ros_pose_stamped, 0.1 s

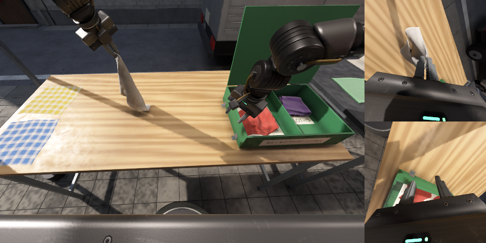R 477 -208 964, 17 9 -98, 67 72 19, 49. L 663 264 1122, 41 -10 -91, 64 -67 36, 7. Base. Head 0 52. Camera 125 0 1374, 61 0 -79, 0 -100 0
right_pose: {position: {x: 0.4768, y: -0.2085, z: 0.9636}, orientation: {x: 0.366, y: 0.925, z: 0.077, w: 0.064}}
right_gripper: {position: 0.0491}
left_pose: {position: {x: 0.6627, y: 0.2638, z: 1.1218}, orientation: {x: 0.898, y: 0.384, z: 0.175, w: 0.128}}
left_gripper: {position: 0.0066}
base: {forward: 0.0000, left: 0.0000, turn_left: 0.000}
head: {pan: 0.000, tilt: 0.908}

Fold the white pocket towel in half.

right_pose: {position: {x: 0.4772, y: -0.2084, z: 0.9634}, orientation: {x: 0.366, y: 0.925, z: 0.077, w: 0.064}}
left_pose: {position: {x: 0.6621, y: 0.2245, z: 1.1363}, orientation: {x: 0.898, y: 0.383, z: 0.164, w: 0.143}}
left_gripper: {position: 0.0076}
base: {forward: -0.0001, left: 0.0000, turn_left: 0.000}
